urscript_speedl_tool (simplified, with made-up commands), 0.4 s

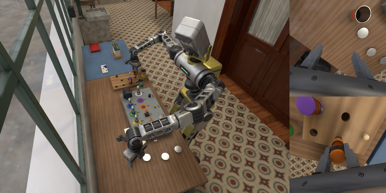R -106 926 1322, 0 100 0, -74 0 67, 28. L -57 827 415, 0 100 0, 66 0 75, 68. Base. Camera 1020, -1 69 73, 100 2 0

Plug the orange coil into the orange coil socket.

right: speedl(in_tool([0.031, -0.132, -0.146, -0.01, 0.01, 0.54]), a=5)
right: rq_move(254)
left: speedl(in_tool([0.000, 0.000, 0.000, 0.00, 0.00, 0.00]), a=5)
left: rq_move(97)
set_base([0.000, 0.000, 0.000])
